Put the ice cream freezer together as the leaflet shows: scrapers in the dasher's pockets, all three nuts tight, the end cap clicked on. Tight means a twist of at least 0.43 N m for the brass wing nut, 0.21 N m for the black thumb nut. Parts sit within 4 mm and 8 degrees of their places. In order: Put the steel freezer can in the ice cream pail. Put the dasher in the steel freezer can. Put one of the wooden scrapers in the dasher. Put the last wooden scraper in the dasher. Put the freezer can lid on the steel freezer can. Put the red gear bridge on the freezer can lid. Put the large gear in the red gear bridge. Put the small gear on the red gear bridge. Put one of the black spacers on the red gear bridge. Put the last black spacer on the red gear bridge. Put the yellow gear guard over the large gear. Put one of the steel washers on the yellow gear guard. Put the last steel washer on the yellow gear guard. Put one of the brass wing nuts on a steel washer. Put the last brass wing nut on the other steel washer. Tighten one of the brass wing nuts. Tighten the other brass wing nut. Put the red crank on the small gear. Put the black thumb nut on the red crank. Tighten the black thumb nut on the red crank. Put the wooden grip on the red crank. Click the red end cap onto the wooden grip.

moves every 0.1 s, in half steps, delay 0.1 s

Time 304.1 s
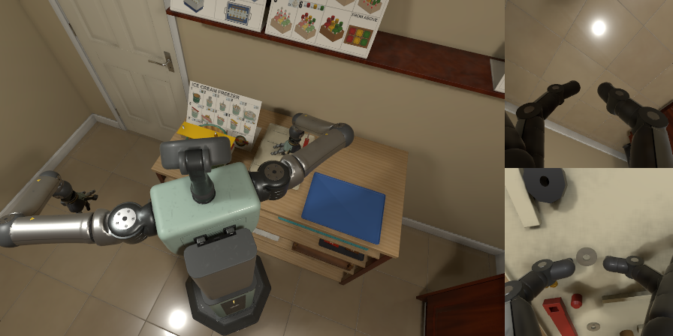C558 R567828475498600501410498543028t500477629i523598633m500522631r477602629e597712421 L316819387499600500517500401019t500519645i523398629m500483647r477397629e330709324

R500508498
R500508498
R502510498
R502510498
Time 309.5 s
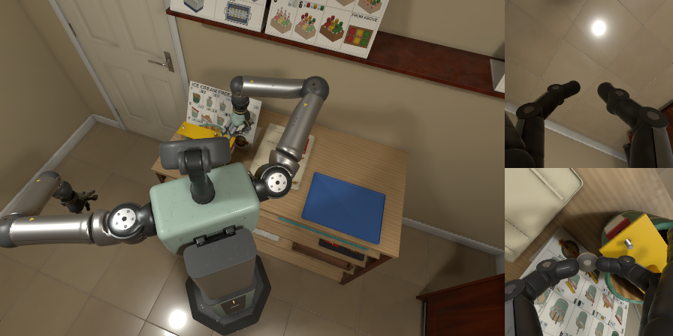C558 R493761463498600499416498446016t500481629i523587641m500514631r477592638e559670440 L316819387499600500517500401019t500519645i523398629m500483647r477397629e330709324

R450512487500486502500
R474508492500492502500
hold
R502500498
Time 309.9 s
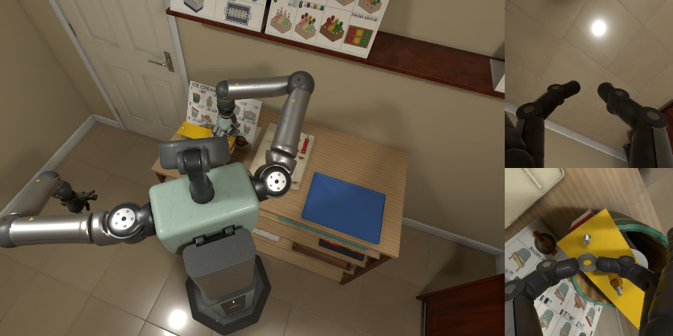C558 R482764461498600498422498438016t500481629i523587641m500514631r477592638e553670442 L316819387500600500517500401019t500519645i523398629m500483647r477397629e330709324

hold
hold
hold
hold
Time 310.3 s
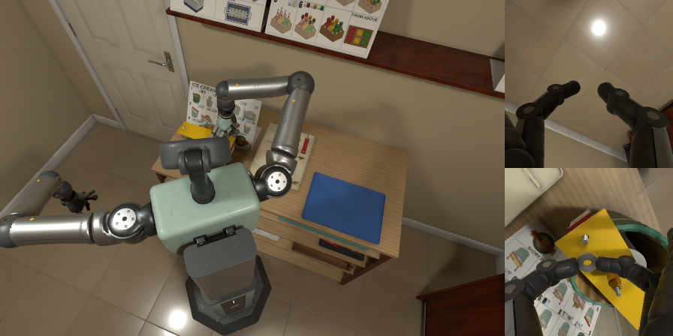C558 R482764461498600498422497438016t500481629i523587641m500514631r477592638e553670442 L316819387499600500517500401019t500519645i523398629m500483647r477397629e330709324

R506500500
hold
hold
hold
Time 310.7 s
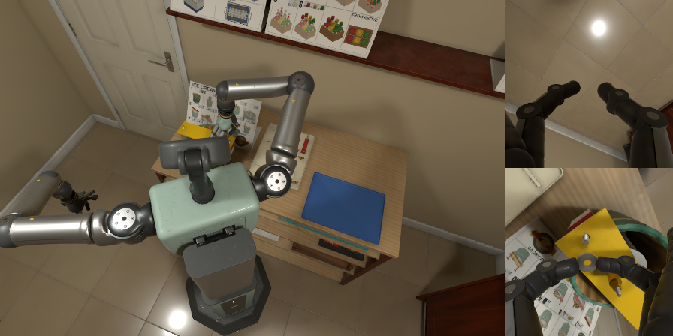C558 R483764461498600498422497438016t500481629i523587641m500514631r477592638e553670442 L316819387499600500517500401019t500519645i523398629m500483647r477397629e330709324

hold
R510516490500498498500
R518528482
R514520486498500500500
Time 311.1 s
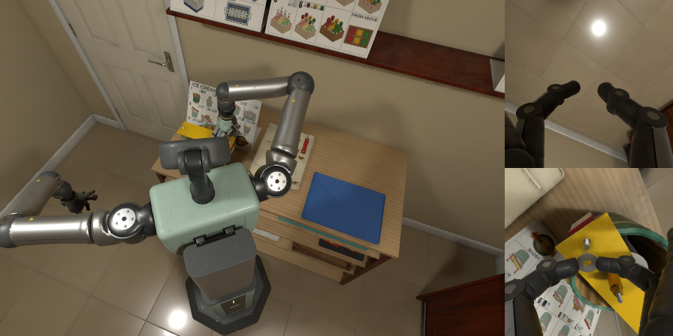C558 R484767459499600498422498437016t500481629i523587641m500514631r477592638e554671443 L316819387500600500517500401019t500519645i523398629m500483647r477397629e330709324

hold
R504500498
hold
R502500498
R502504498
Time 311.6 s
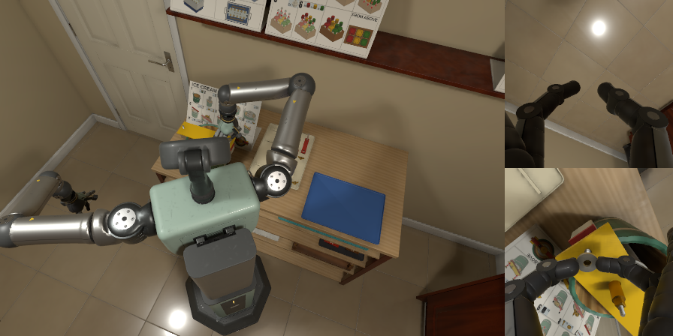C558 R485768459498600498422497437016t500481629i523587641m500514631r477592638e554672443 L316819387500600500517500401019t500519645i523398629m500483647r477397629e330709324

R504508500
R504508500
R504508498
R502508498
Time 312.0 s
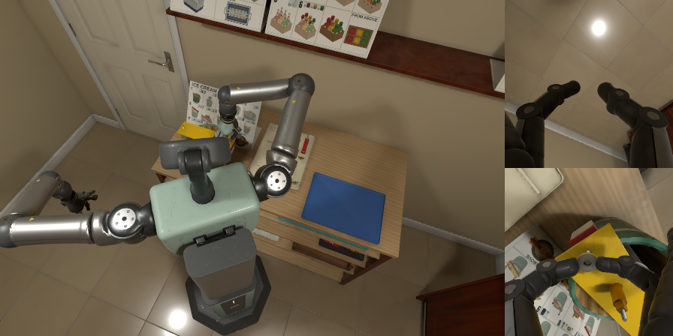C558 R485770459498600497422497437016t500481629i523587641m500514631r477592638e554673444 L316819387499600500517500401019t500519645i523398629m500483647r477397629e330709324

R502508498
hold
R504502498
hold
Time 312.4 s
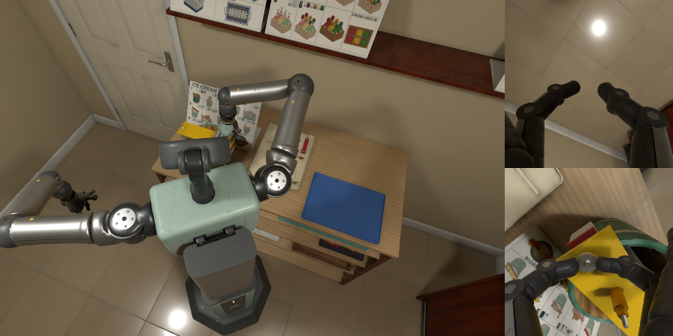C558 R485771459498600497422497437016t500481629i523587641m500514631r477592638e554674444 L316819387500600500517500401019t500519645i523398629m500483647r477397629e330709324

hold
R504506498
R502512498502502500500t500502499i500499500m500496498
R502510498t500501499i500499500m500498499
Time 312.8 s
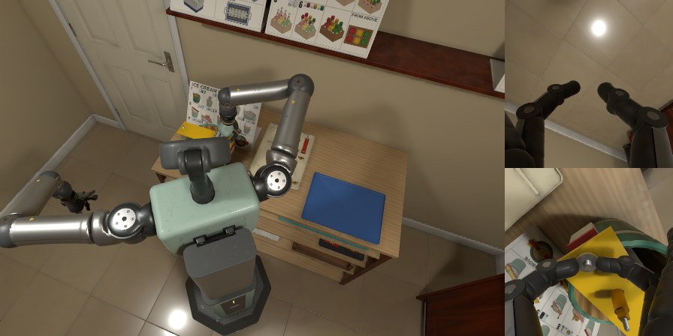C558 R485773459499600498422498438016t500481629i523586641m500514631r477592638e553675444 L316819387499600500517500401019t500519645i523398629m500483647r477397629e330709324

Rt500499500i500501500m500501500
Ri500501500
Rt500498500m500502500
Rt500497500i500505496m500505500r500504497
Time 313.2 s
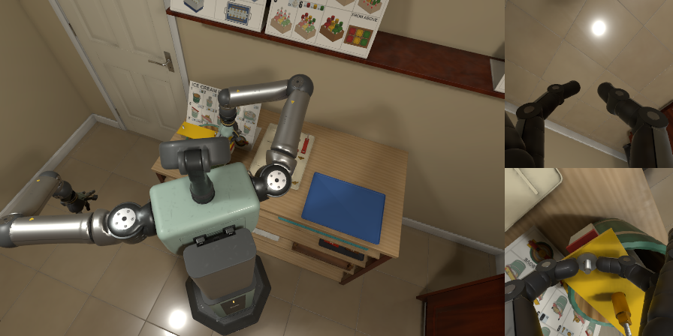C558 R485774459499600498422498438017t500480629i523587641m500515631r477592638e553675445 L316819387499600500517500401019t500519645i523398629m500483647r477397629e330709324

Rt500494500i500510492m500507500r500506495
Rt500496500i500512491r500508493
Ri500511492r500507494
Rr500508493
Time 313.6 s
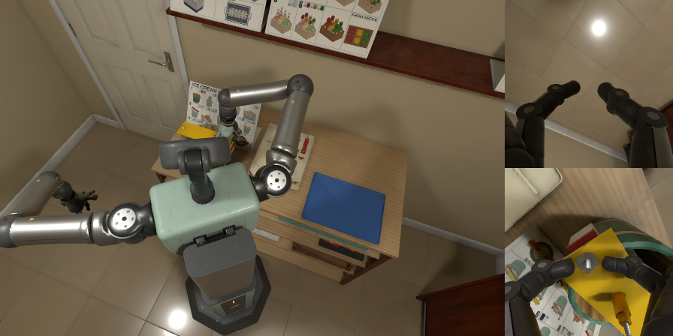C558 R485773459499600498422498438028t500476629i523598633m500522631r477595635e553675445 L316819387499600500517500401019t500519645i523398629m500483647r477397629e330709324

Ri500504497r500506495
Rr500506495
Ri500501499
hold
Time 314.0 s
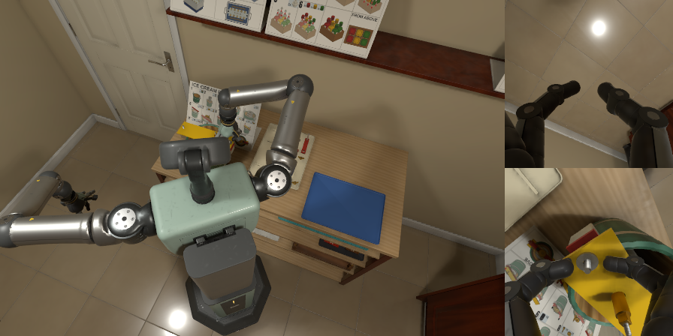C558 R485773459499600498422498438029t500475629i523602630m500522631r477601631e553675445 L316819387499600500517500401019t500519645i523398629m500483647r477397629e330709324

hold
R504468502500506500500
R506434508500516500500m500499499e506468484
R516416520500536500500t500502500i500502498e514462478
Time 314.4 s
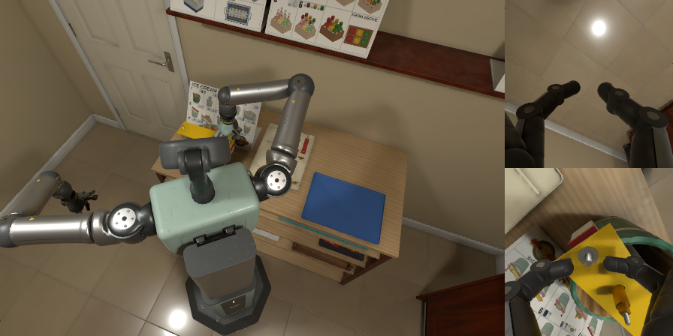C558 R485766460498600498418498443029t500475629i523601631m500522631r477602629e555671443 L316819387500600500517500401019t500519645i523398629m500483647r477397629e330709324

R530416534500554500500e518460472
R553446551500562500500e524472474
R573482559500564500500e534498484
R583520555500566500500e544524493
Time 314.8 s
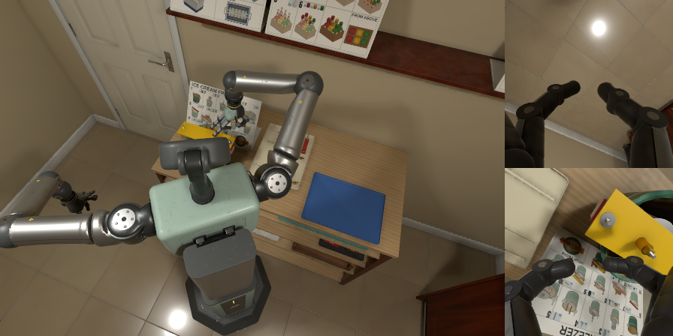C558 R495755470497600499401497484027t500477629i523601631m500521630r477602629e562666437 L316819387500600500517500401019t500519645i523398629m500483647r477397629e330709324

R586548539500564498500e548540497
R586562521502562498500e552546493
R586566507502564498500e556548489
R584566497502564500500e558554485
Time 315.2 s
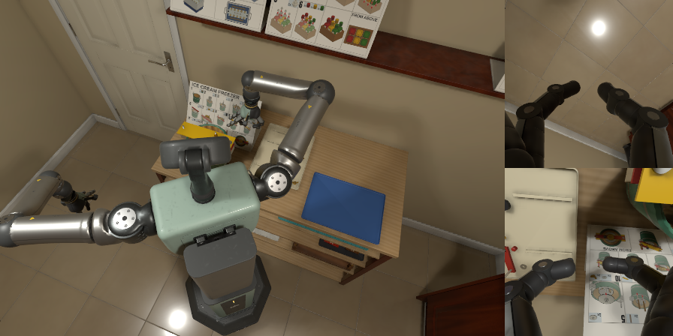C558 R514767476498600500406498533027t500477629i523601631m500521630r477603629e574676435 L316819387499600500517500401019t500519645i523398629m500483647r477397629e330709324

R586568493502564500500e560558479
R586566497500562498500e554556477
R586564505500562498500e546550477
R584562515502562498500e534542482
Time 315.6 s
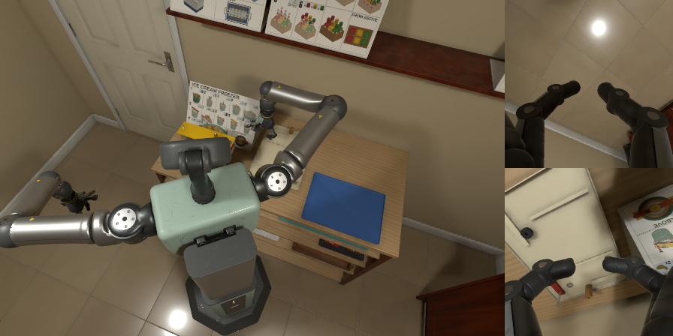C558 R532782477498600501433498574027t500477629i523601631m500521630r477603629e586689430 L316819387499600500517500401019t500519645i523398629m500483647r477397629e330709324

R584562521502564500500e526534484
R582560529502564500500e522540488
R580558535502562498500e510544498
R579560541502562498500e500540506
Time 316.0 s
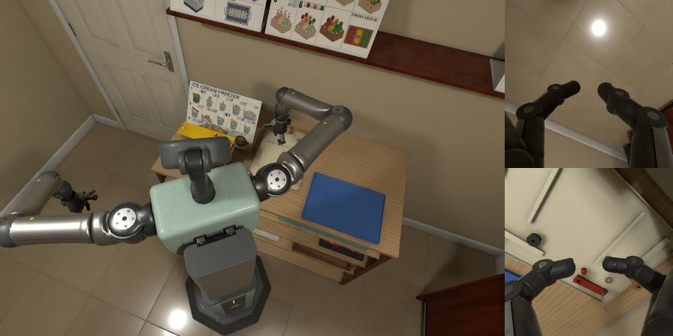C558 R551796483500600502476498597027t500477629i523601631m500521630r477602629e591697427 L316819387499600500517500401019t500519645i523398629m500483647r477397629e330709324

R577558545502564500500e498538508
R575556547502564500500e488534516
R575558549502564500500
R569556555502562498500
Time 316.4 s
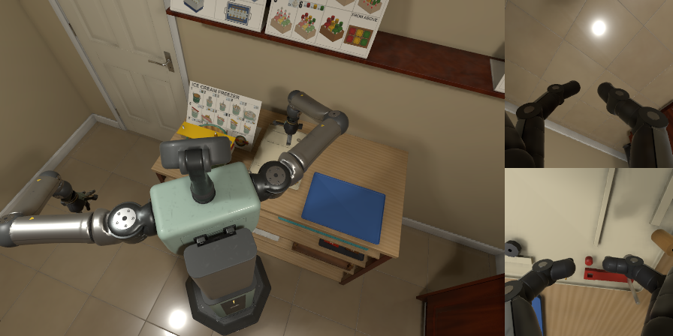C558 R566808493500600502519498598027t500477629i523601631m500521630r477603629e591703428 L316819387499600500517500401019t500519645i523398629m500483647r477397629e330709324

R567554555502562498500e458546539
R563552553502560500500e452554539
R557548545502552500500e445546541
R536530532502534498500e450534533
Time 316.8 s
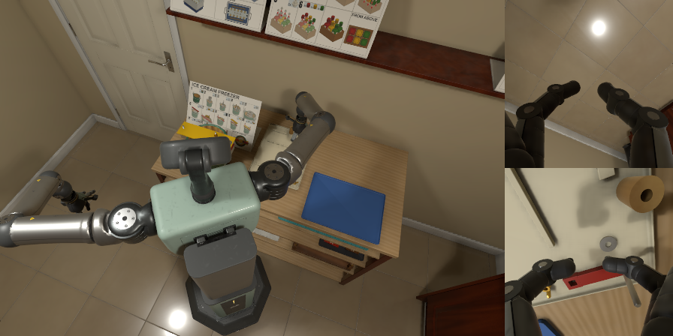C558 R582821506501600501565498576027t500477629i523601631m500521630r477602629e579715438 L316819387499600500517500401019t500519645i523398629m500483647r477397629e330709324

R520514516502520498500
R508504506
hold
hold
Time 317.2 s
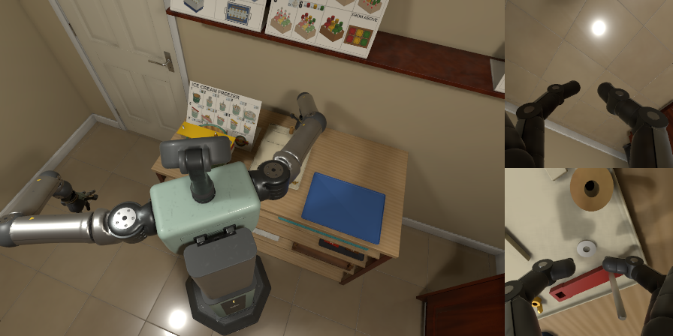C558 R585823509502600502571497570027t500477629i523601631m500521630r477602629e575718441 L316819387499600500517500401019t500519645i523398629m500483647r477397629e330709324

hold
hold
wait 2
R498498496
hold
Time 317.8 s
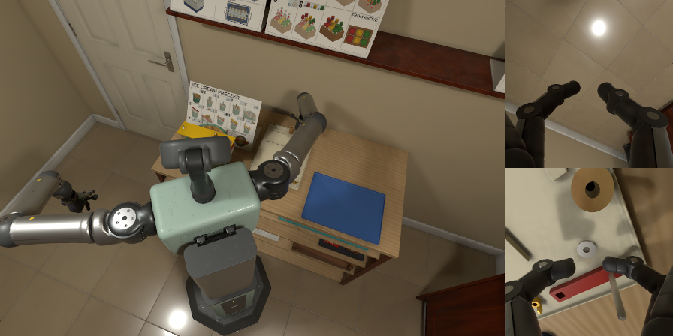C558 R584824509502600502571497570027t500477629i523601631m500521630r477603629e575718440 L316819387499600500517500401019t500519645i523398629m500483647r477397629e330709324

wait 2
R502500498
R502504500
R502508498
R502510498
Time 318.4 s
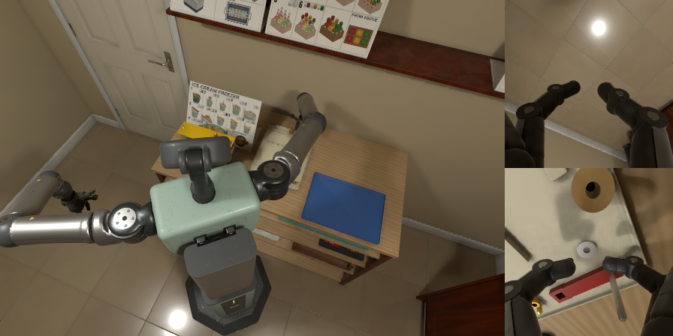C558 R585824509502600502571497570027t500477629i523601631m500521630r477602629e574719441 L316819387499600500517500401019t500519645i523398629m500483647r477397629e330709324

R500510498
R500508498
R500508496
R500510496
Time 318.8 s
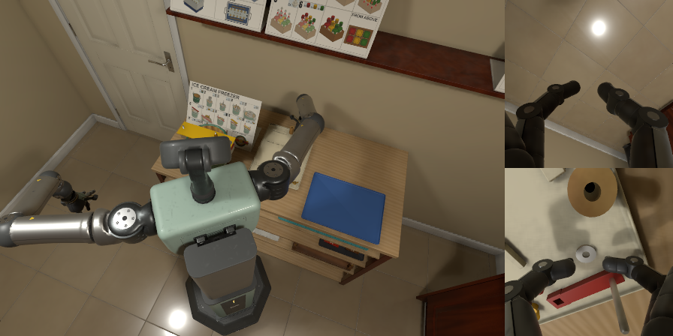C558 R585827509502600502571497570027t500477629i523601631m500521630r477603629e573720441 L316819387499600500517500401019t500519645i523398629m500483647r477397629e330709324

R500510498
R500508498
R502508498
R502510498
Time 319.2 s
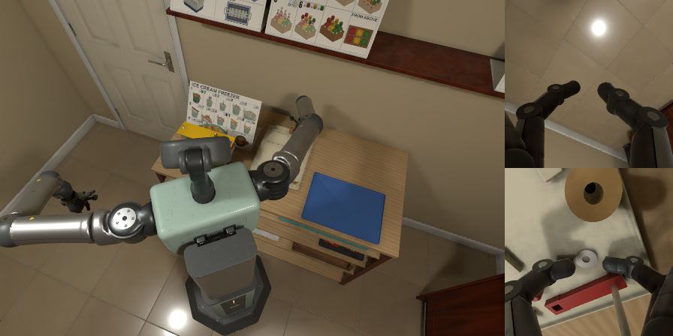C558 R585829509502600502571497570027t500477629i523601631m500521630r477602629e572722442 L316819387499600500517500401019t500519645i523398629m500483647r477397629e330709324

R500510496
R500508496
R500496498t500499501
Rm500500501
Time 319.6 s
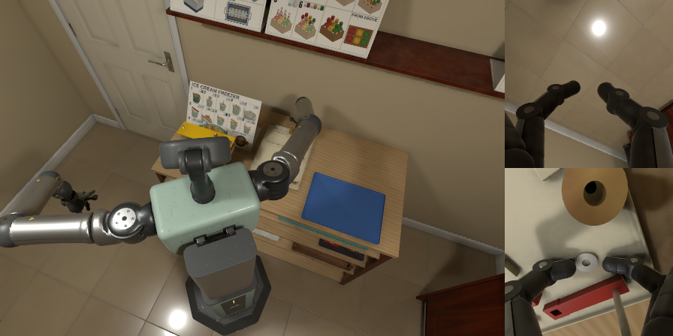C558 R585831509502600502571497570026t500478628i523601631m500521630r477602629e571723442 L316819387499600500517500401019t500519645i523398629m500483647r477397629e330709324

hold
hold
hold
hold
Rt500504500i500502498m500496500
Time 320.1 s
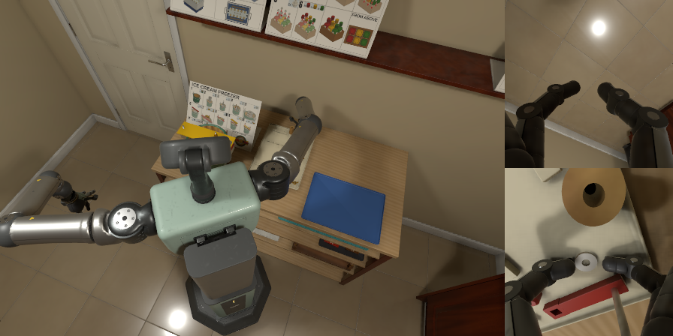C558 R585830509502600502571497570027t500477629i523601631m500521631r477602629e572723442 L316819387499600500517500401019t500519645i523398629m500483647r477397629e330709324

Rt500505500m500495500
Rm500495500
Rt500504500m500495500
Rt500503500m500495500
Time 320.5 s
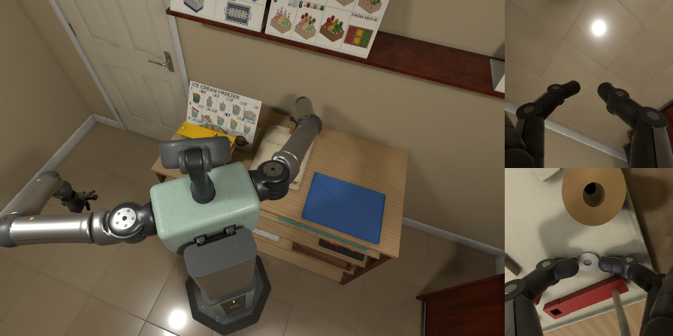C558 R585830509502600502571497570018t500481629i523600632m500517631r477602629e572723442 L316819387499600500517500401019t500519645i523398629m500483647r477397629e330709324

Rt500499500m500498500
Rt500500499i500502498m500497498r500499500
R500502498t500501498i500499501m500495497r500496503
Rt500502498i500496503r500494505
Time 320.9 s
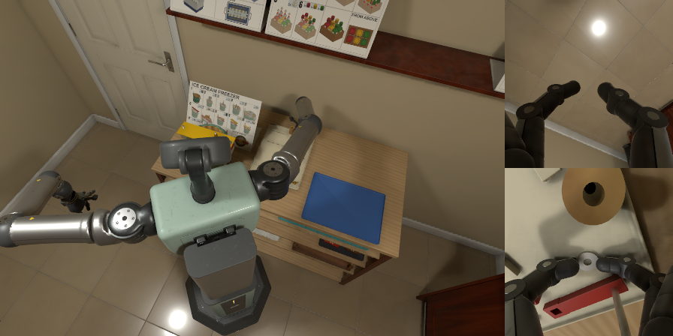C558 R585830509502600502571497570016t500481629i523599632m500515630r477601631e572723442 L316819387499600500517500401019t500519645i523398629m500483647r477397629e330709324

Rt500504498i500494504m500495498r500494505
Rt500504499i500495504r500494505
Ri500493505r500494505
R500502496i500493504r500493505
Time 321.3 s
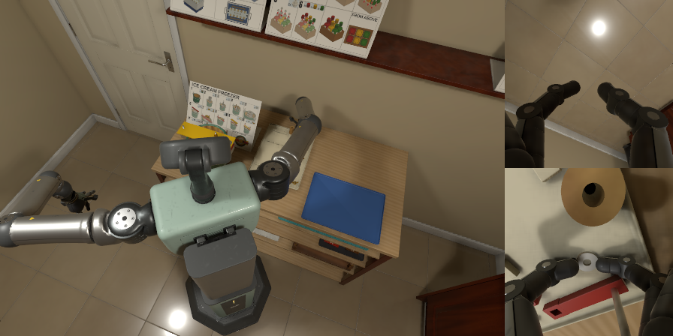C558 R585830509502600502571497570016t500481629i523594636m500515630r477595636e571723442 L316819387499600500517500401019t500519645i523398629m500483647r477397629e330709324

Rt500503499i500496503
Ri500496503r500498501
Ri500494503r500497502
Ri500499501r500496502
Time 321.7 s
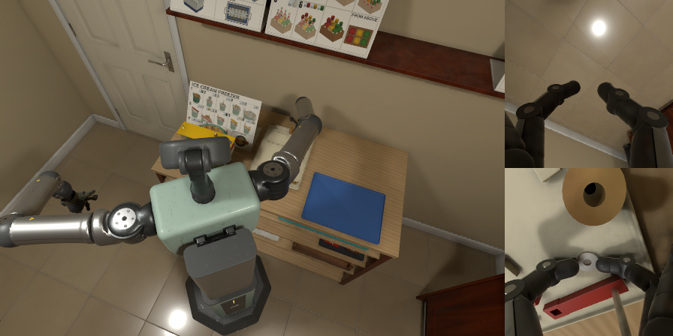C558 R585830509503600502571496570016t500481629i523591639m500515630r477591638e572723442 L316819387499600500517500401019t500519645i523398629m500483647r477397629e330709324

hold
R500502496i500496502r500496502
R500498498500500500500i500499500r500494503
R500496496
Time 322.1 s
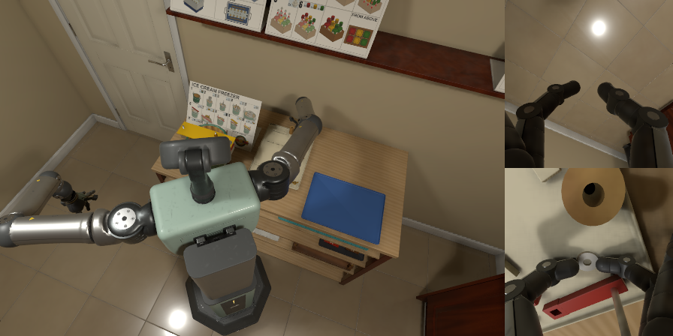C558 R585830509503600503571496570016t500481629i523589640m500515630r477588640e572722441 L316819387499600500517500401019t500519645i523398629m500483647r477397629e330709324

R500490494498500502500t500504498i500502498r500494503
R500484496
R496474496498498502500
R488464496500494502500
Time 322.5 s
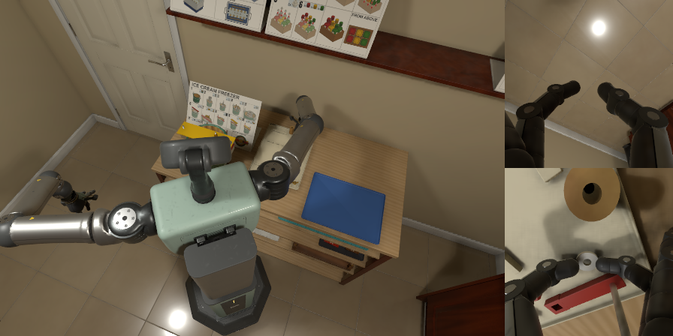C558 R584827509502600502571497571016t500481629i523586642m500515631r477583643e574720441 L316819387499600500517500401019t500519645i523398629m500483647r477397629e330709324

R474446498500488500500
R460424497498482500500
R450410497498478500500
R446406499500478500500
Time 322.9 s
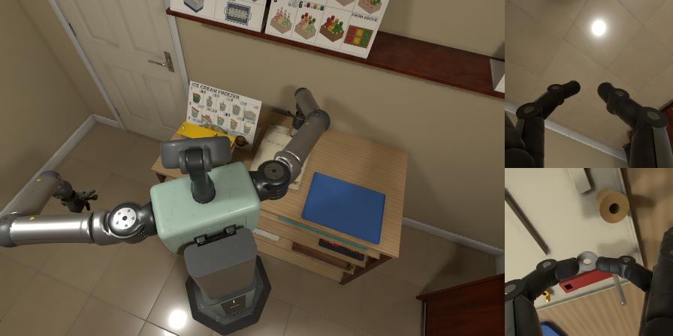C558 R576812509502600502561497579016t500481629i523586642m500515631r477582643e579711439 L316819387499600500517500401019t500519645i523398629m500483647r477397629e330709324

R444408499500478500500e500448500
R444408499498476502500e494452504
R440410499498476502500e488460506
R438414501498476500500e478456510
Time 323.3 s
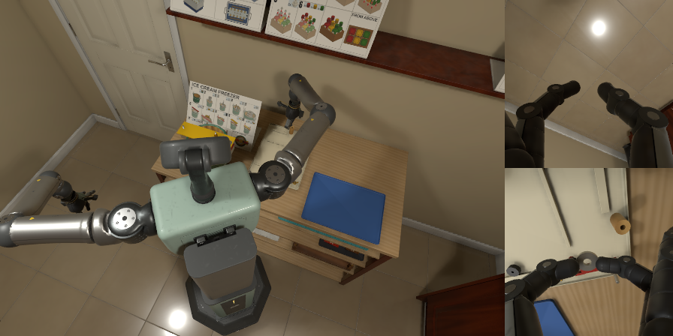C558 R563792509501600503546497589016t500481629i523586642m500515631r477582643e579701438 L316819387499600500517500401019t500519645i523398629m500483647r477397629e330709324

R434416501498478500500e468448514
R430418501500478500500e464444514
R426424501500476500500e458446515
R422428499498476500500e448446517
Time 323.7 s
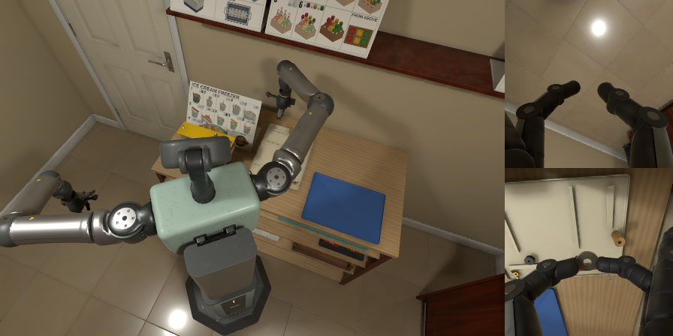C558 R548774510501600503529497596016t500481629i523586642m500515631r477582643e573689440 L316819387499600500517500401019t500519645i523398629m500483647r477397629e330709324

R420434499498478500500e442448517
R414440499500478500500e440450515
R406448497500476502500e436456515
R404458493500476502500e436466515
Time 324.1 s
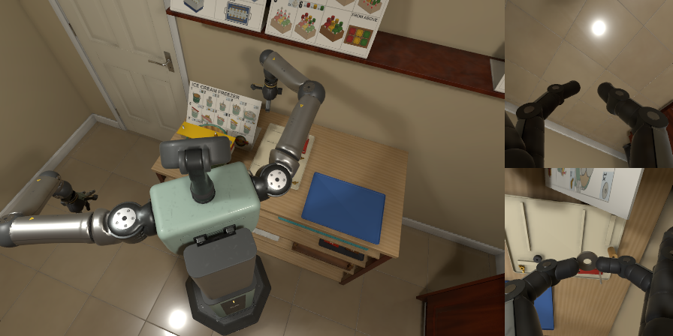C558 R528761510500600503512497599016t500481629i523586642m500515631r477582643e561678443 L316819387499600500517500401019t500519645i523398629m500483647r477397629e330709324

R400470491500478500500e432474515
R398480489500478500500e428474513
R396490483500476502500e430478511
R398498479500476502500
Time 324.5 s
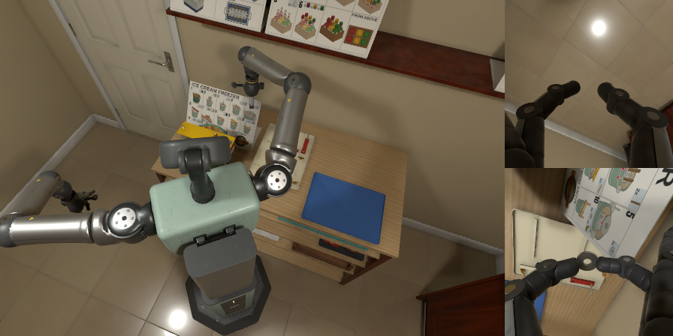C558 R505756508500600503494497600016t500481629i523586642m500515631r477582643e547672445 L316819387499600500517500401019t500519645i523398629m500483647r477397629e330709324

R402504475500478500500
R402506469500478500500
R404508467500478502500
R404508463500476502500
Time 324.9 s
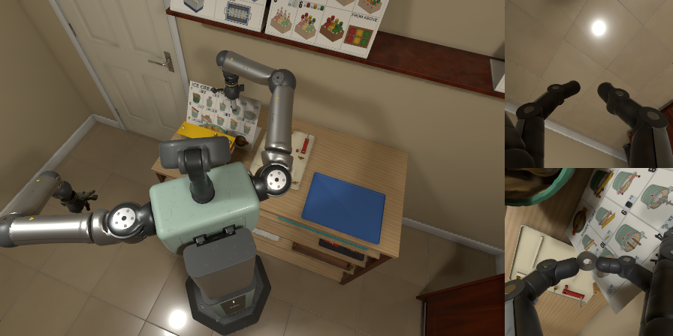C558 R483757502500600503477497597016t500481629i523586642m500515631r477582643e535672447 L316819387499600500517500401019t500519645i523398629m500483647r477397629e330709324

R404508461500476502500e430500503
R405508459500478502500e428498499
R406504461500478502500
R404504461500476502500
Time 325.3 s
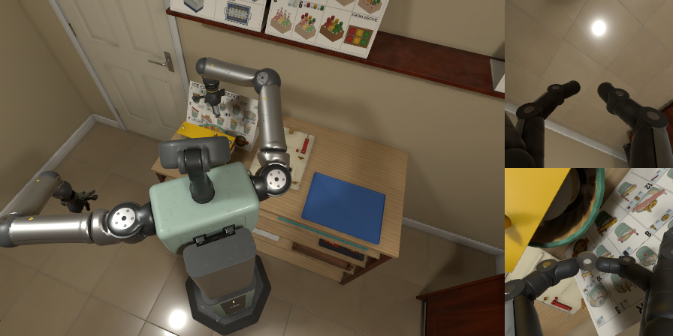C558 R460759493499600502460497592016t500481629i523586642m500515631r477582643e520672447 L316819387499600500517500401019t500519645i523398629m500483647r477397629e330709324

R404506463500476500500
R404510465500478500500
R408512469500478502500e410512479
R412514473500478502500
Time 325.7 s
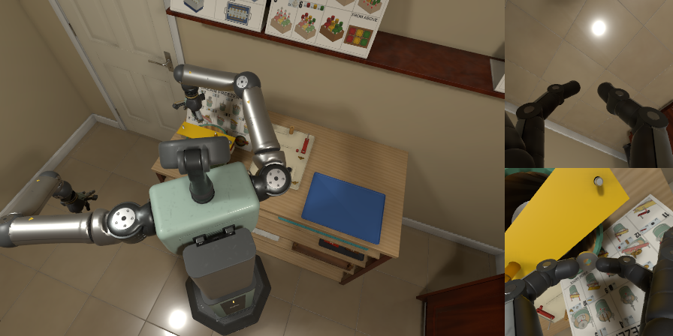C558 R439762486499600502444498583016t500481629i523586642m500515631r477582643e502674444 L316819387499600500517500401019t500519645i523398629m500483647r477397629e330709324

R430512481500484502500
R460508489500490502500
R486502496
R500500498
